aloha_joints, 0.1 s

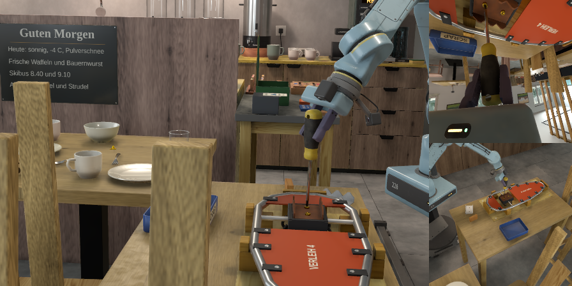R joints -34 32 3 91 -37 35 33, 596 343 213, 52 12 -84, -26 96 -2, 30. Torso joints 486. Base. Camera 1077 1417 445, -25 -95 -21, -97 25 2
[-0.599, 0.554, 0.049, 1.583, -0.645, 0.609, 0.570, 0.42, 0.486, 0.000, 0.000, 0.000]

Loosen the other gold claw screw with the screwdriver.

[-0.476, 0.554, 0.183, 1.603, -0.592, 0.567, 0.372, 0.00, 0.486, 0.000, 0.000, 0.000]
